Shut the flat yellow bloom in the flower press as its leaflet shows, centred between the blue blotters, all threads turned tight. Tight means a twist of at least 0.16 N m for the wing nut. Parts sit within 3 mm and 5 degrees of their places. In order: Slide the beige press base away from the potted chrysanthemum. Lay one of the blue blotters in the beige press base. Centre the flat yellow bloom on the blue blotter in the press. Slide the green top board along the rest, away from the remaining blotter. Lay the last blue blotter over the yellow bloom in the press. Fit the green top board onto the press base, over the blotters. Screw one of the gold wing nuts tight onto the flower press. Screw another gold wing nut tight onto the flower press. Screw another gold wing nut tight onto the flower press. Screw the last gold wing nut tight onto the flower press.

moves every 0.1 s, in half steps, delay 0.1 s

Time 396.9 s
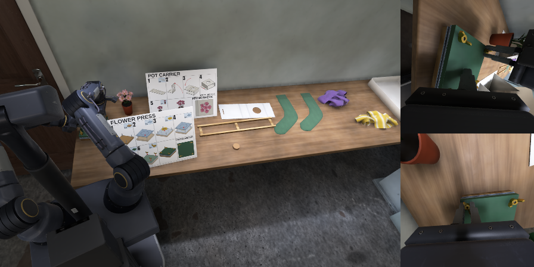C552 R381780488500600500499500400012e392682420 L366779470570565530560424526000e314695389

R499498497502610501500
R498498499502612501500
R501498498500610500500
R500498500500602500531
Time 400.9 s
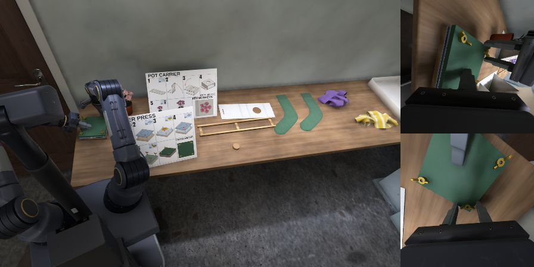C552 R381780488500600501422500562043e421677436 L366779470570565530560424526000e314695389

R501500498500388500500
R501500498500398500500
R501498498500438500500
R500498500500478500500
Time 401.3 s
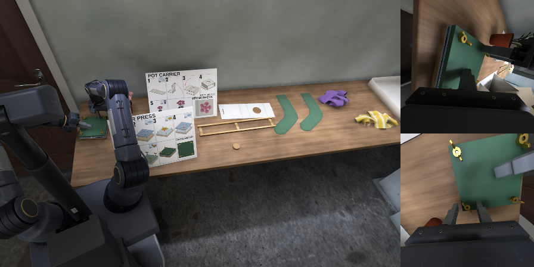C552 R381780488500600500401500486043e426678439 L366779470570565530560424526000e314695389

hold
R501500498500502500460
R501498498500502500460
R501498498500500500460
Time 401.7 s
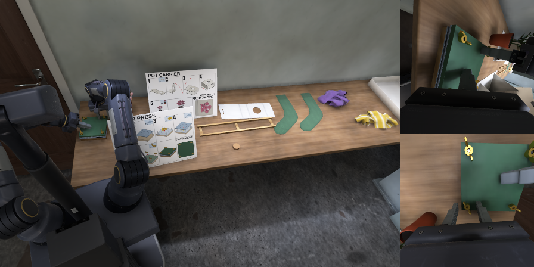C552 R381780488500600500403500477043e426679440 L366779470570565530560424526000e314695389

hold
R501498498500500500470
hold
hold
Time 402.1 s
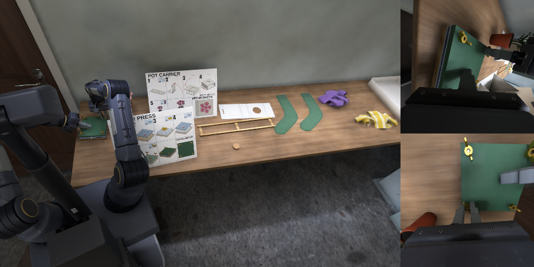C552 R381780488500600500403500477012e426679440 L366779470570565530560424526000e314695389

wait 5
R501498498500546500500
R501498498500594500500
R501498498500612500500
R501498498500610500500
